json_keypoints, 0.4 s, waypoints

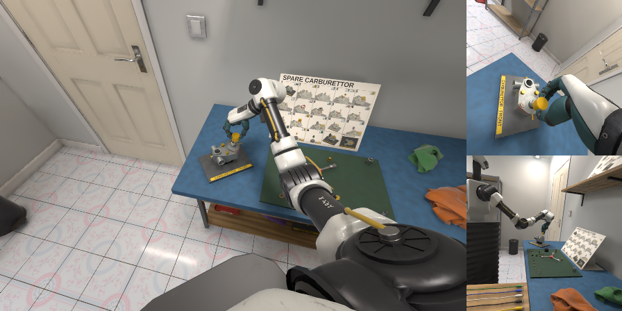R 572 -294 156, 3 4 -100, 53 85 5, 25, tips 15 28 124, 24 67 126, 7 67 125, -10 42 56, -22 41 51. Base. Head -26 49. Camera 69 -38 694, 58 -28 -76, -43 -90 0
{"arm": {"points": [567.8, -299.6, 276.0, 559.9, -313.3, 155.0, 583.5, -275.6, 157.4], "thumb": [14.7, 27.5, 124.4], "index": [23.7, 67.2, 125.9], "middle": [6.7, 66.9, 125.3], "ring": [-9.9, 41.9, 56.1], "little": [-21.9, 41.3, 50.8]}, "base": [0.0, 0.0, 0.000], "head": [-0.448, 0.851]}

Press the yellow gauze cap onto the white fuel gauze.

{"arm": {"points": [570.7, -288.4, 268.1, 566.9, -295.8, 147.5, 581.7, -270.3, 149.1], "thumb": [15.8, 36.7, 122.3], "index": [22.9, 61.5, 124.7], "middle": [6.6, 63.3, 124.2], "ring": [-10.0, 42.1, 56.0], "little": [-21.5, 41.4, 50.7]}, "head": [-0.446, 0.851]}
